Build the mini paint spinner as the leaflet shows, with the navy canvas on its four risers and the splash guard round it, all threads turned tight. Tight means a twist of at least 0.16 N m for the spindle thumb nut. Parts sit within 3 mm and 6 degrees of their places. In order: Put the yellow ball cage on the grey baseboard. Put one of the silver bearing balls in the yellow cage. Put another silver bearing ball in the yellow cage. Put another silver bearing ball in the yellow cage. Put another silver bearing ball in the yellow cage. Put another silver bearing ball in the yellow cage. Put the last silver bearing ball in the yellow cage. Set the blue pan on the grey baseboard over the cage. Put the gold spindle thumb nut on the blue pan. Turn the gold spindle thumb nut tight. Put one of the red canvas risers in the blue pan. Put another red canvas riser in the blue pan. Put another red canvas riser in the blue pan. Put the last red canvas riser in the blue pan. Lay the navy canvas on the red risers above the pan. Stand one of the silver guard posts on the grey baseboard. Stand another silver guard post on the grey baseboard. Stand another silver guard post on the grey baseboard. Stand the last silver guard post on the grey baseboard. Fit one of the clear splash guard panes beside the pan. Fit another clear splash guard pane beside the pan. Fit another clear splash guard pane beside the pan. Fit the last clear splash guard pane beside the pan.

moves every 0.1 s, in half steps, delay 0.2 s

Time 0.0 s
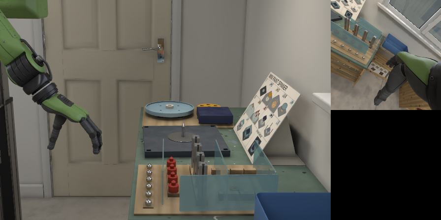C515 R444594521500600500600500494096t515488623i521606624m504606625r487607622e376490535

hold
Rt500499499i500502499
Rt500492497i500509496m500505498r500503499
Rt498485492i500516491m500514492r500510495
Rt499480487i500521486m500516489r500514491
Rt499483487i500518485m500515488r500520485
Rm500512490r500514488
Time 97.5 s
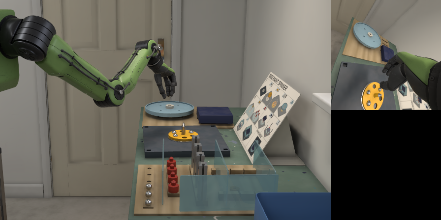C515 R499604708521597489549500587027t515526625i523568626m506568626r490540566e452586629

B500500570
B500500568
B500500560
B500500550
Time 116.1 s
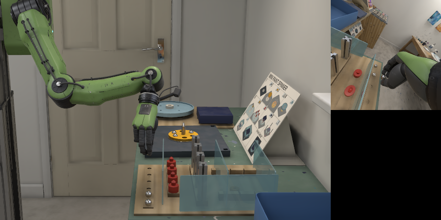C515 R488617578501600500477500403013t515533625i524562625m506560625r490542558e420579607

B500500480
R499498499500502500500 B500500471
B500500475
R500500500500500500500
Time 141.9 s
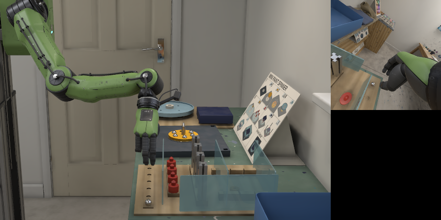C515 R491614554500600500491500400028t515525625i524568625m506568626r490540566e421572601

R497574500500478500500
R500550503499484499500
R499524501499490499500
hold
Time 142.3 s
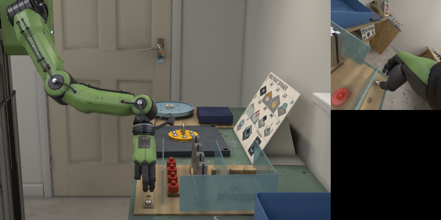C515 R489633551500600500503500400028t515525625i524568625m506568626r490540566e419576603

R500500500500500500500
hold
hold
hold
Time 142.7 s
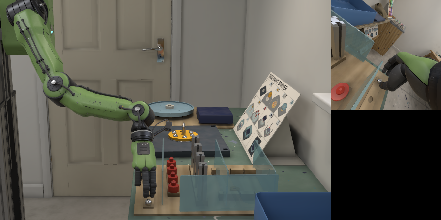C515 R489638551500600500509500400028t515525625i524568625m506568626r490540566e418577603

hold
hold
R500498503
hold
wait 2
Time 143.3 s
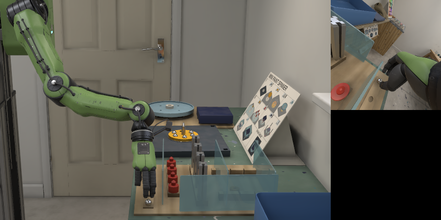C515 R489638551500600500508500400028t515525625i524568625m506568626r490540566e418577603

R499520501500494500500
R498538504500488500500
R498540504500486500500
R499530501500488500500
R500516500
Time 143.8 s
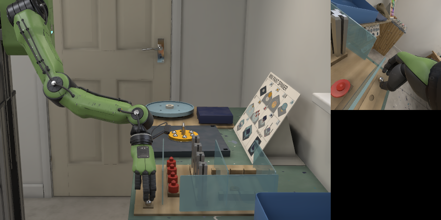C515 R489641551500600500511500401028t515525625i524568625m506568626r490540566e418578604

R500506500500498500500
Rt500501500
hold
R500500500t500505500i500497501m500495500
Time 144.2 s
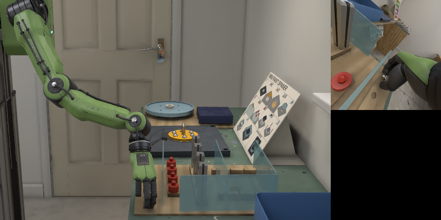C515 R489646551500600500518500402028t515525625i524568625m506568626r490540566e418579605

Rt500506500i500496501m500494500
Ri500495500m500494500
Rt500505500i500493500m500494500
Rt500505500i500497499m500494499
Rt500501499i499497499m500498499
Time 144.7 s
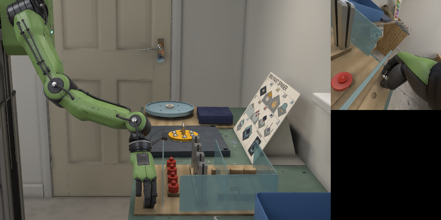C515 R489646551500600500518500402019t515530625i524565626m506563626r490540566e418579605

Rt500505498i499495498m500497498r500500499
Rr500500497
hold
Rr500500497
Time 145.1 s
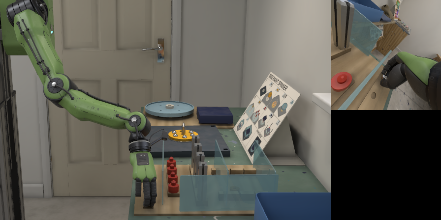C515 R489646551500600500518500402015t515532624i524562625m507560626r490540566e418579605

Rr500500497
hold
hold
R501480501500508500500r500501499
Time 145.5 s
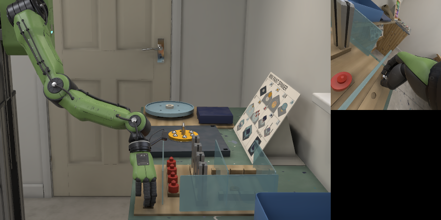C515 R489646551500600500518500402014t515532624i524561625m507560625r490540562e418579605

R501456501500516500500
R501428499500524500500
R500408500500530500500
R500396500500530500500
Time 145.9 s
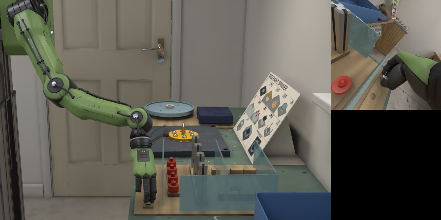C515 R489642551500600500512500401014t515532624i524561625m507560625r490541560e418578604

R499394501500528500500t500506499r500500499
R498410507501520501500t500507498
R499432514i499497499m499496498r500501498
R500454530501496504500
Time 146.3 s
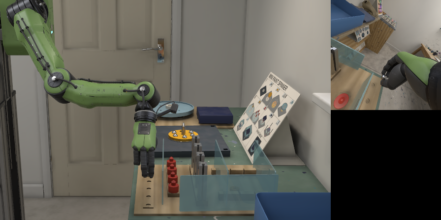C515 R489621551500600500491500400014t515532624i524561625m507560625r490541560e420573601

R502472544501486507500
R502486560501478507500
R503492570501470510500
R503496570501464510500
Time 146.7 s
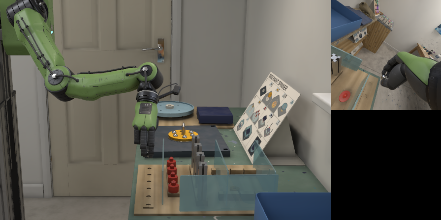C515 R489610556498600500490500401013t515532624i524561625m506560625r490542558e420572600

R505496565500464508500
R505498560500464508500
R505500557498464507500
R504500555498462507500
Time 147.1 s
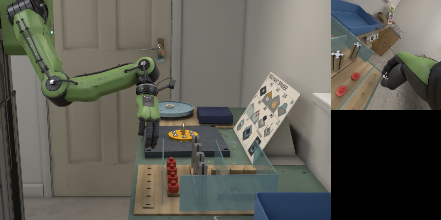C515 R489608572491600498516499401013t515532624i524561625m506560625r490542558e417577603

R505500554498464507500
R504500553498464507500
R504500553497464505500
R504500553497462505500
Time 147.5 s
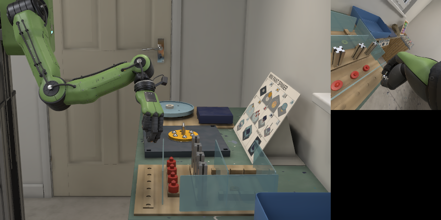C515 R490608583487599494543500410013t515532624i524561625m506560625r490542558e414582605

R503502551497464505500
R503504551497464503500
R503504551497464503500
R501506550496464504500
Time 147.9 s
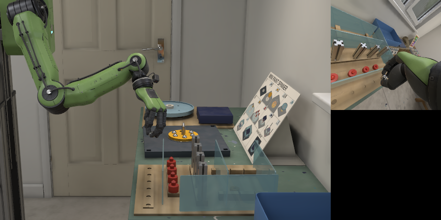C515 R490608594486598487566500425013t515532624i524561625m506560625r490542558e411586609

R503508546496468504500i500496499m500497499
R502508536497476503500
R503504524499484501500
R501502513500492500500
